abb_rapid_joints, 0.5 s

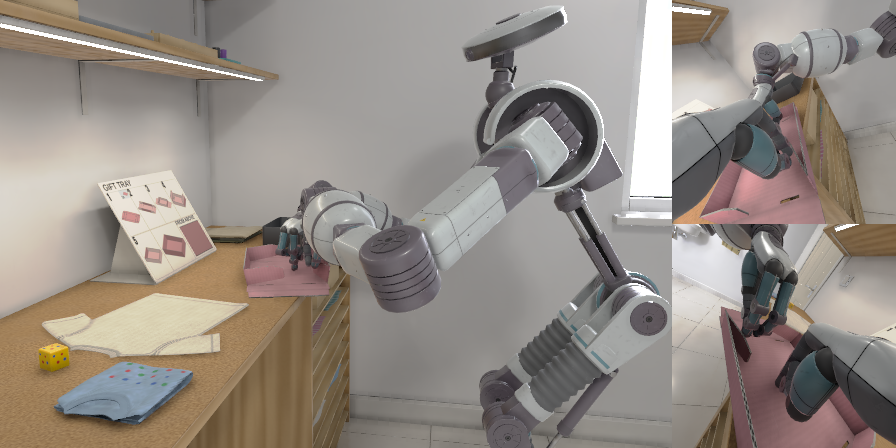R joints 56 32 -23 107 73 -70 -35, 694 -87 20, 10 28 -95, 36 88 30, 0, tips 30 55 100, 28 50 149, 8 54 93. L joints 81 48 -65 121 67 -44 -2, 613 -15 55, 11 -28 -95, -37 88 -30, 0, tips 21 -50 152, 30 -65 154, 6 -63 154. Torso joints 392. Base. Camera 310 1510 428, 16 -97 -17, -99 -16 0
T_ROB_R: MoveAbsJ [55.7,31.9,-22.8,107.2,73.3,-70.2,-34.6], vmax, fine, tool0;
T_ROB_R: g_MoveTo 0.0;
T_ROB_R: Set_thumb [29.6,54.6,99.7];
T_ROB_R: Set_index [27.5,50.3,149.3];
T_ROB_R: Set_middle [8.3,54.4,93.3];
T_ROB_L: MoveAbsJ [80.9,47.7,-64.5,121.4,66.8,-43.9,-1.7], vmax, fine, tool0;
T_ROB_L: g_MoveTo 0.0;
T_ROB_L: Set_thumb [20.9,-49.9,152.3];
T_ROB_L: Set_index [30.0,-64.7,154.4];
T_ROB_L: Set_middle [6.1,-62.9,153.7];
Set_torso [391.6];
Set_base [0.0,0.0,0.0];

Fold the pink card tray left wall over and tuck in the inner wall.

T_ROB_R: MoveAbsJ [55.4,31.8,-23.0,106.6,73.1,-69.8,-35.3], vmax, fine, tool0;
T_ROB_R: Set_thumb [29.6,55.0,99.4];
T_ROB_R: Set_index [27.5,48.5,148.4];
T_ROB_R: Set_middle [8.2,53.9,94.0];
T_ROB_L: MoveAbsJ [80.4,54.6,-61.0,122.1,83.5,-39.5,-16.7], vmax, fine, tool0;
T_ROB_L: g_MoveTo 49.2;
T_ROB_L: Set_thumb [20.9,-17.8,153.6];
T_ROB_L: Set_index [30.1,-95.1,154.9];
T_ROB_L: Set_middle [6.0,-93.3,155.1];
